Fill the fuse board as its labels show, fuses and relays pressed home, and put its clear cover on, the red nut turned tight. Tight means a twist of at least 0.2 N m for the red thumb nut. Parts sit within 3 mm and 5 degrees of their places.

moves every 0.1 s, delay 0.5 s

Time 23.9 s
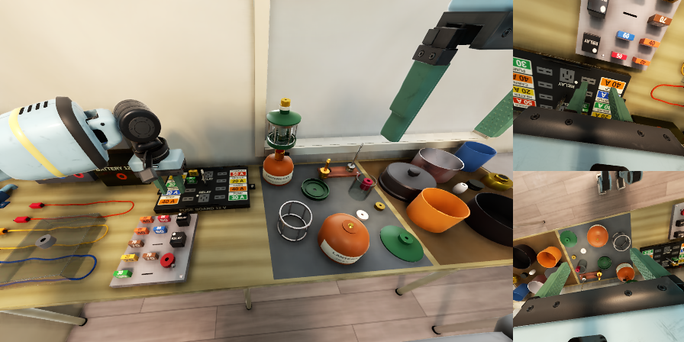C542 R552526292500600500400500491110e616486251 L439595328500600501400500492038e385538274

L500518498
L500510500
L500505500
hold
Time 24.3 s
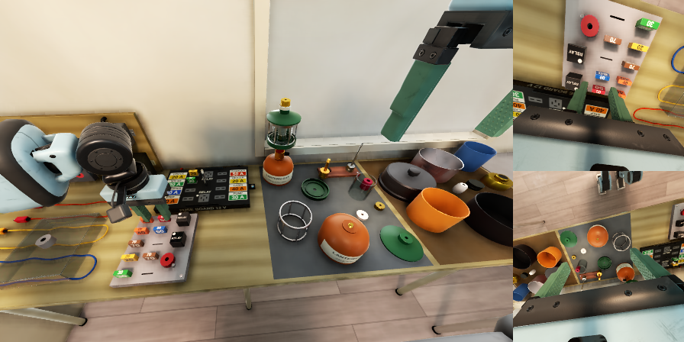C542 R552526292500600500400500491110e616486252 L436599309500600501400500492038e374539263

hold
L500500500500500500461
hold
hold
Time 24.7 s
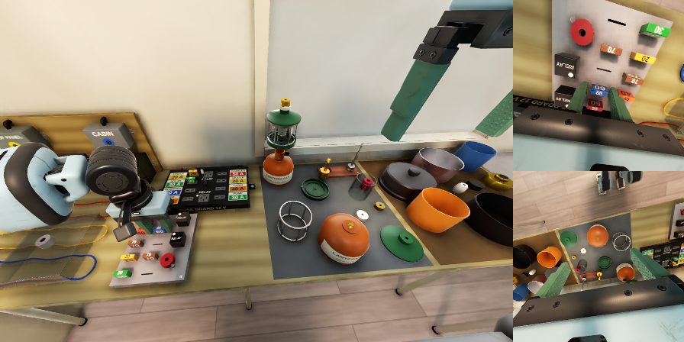C542 R552526292500600500400500491110e616486251 L435608307500600500400500492038e374543262

hold
hold
hold
L501491500
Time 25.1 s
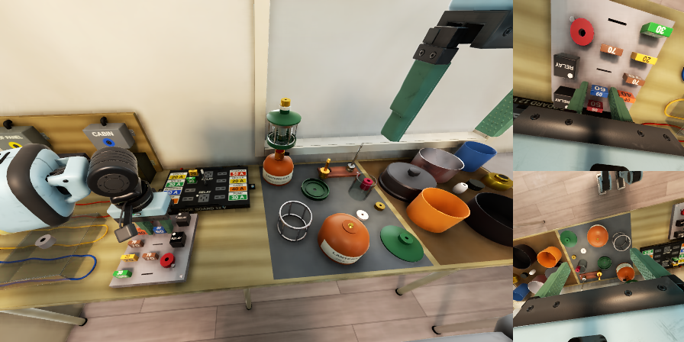C542 R552526292500600500400500491110e616486251 L435608307500600500400500492031e374543262

L501480502
L502468508
L504463517e509480509
L508474532
L512489545
L513499551
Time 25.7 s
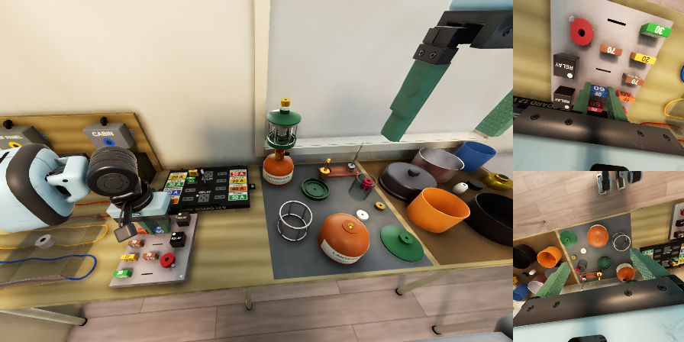C542 R552526292500600500400500491110e616486251 L435607307500600500400500492027e374542262

L513501552
L512505549
L511510543e533505523
L506517526e520507513
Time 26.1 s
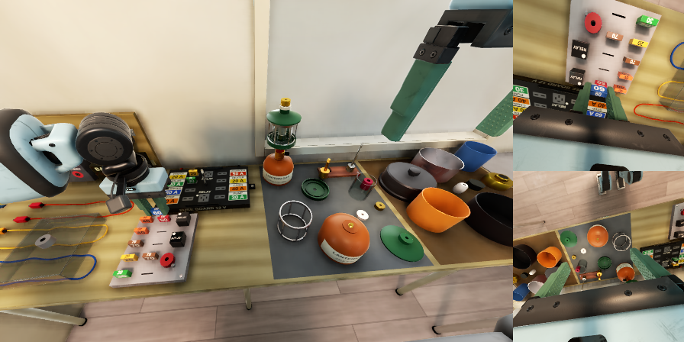C542 R552526292500600500400500491110e616486252 L437594315501600500400501492027e378536267

L502520510e507509505
L499516501e500505500
L499509499e500502500
L500502500e500500500
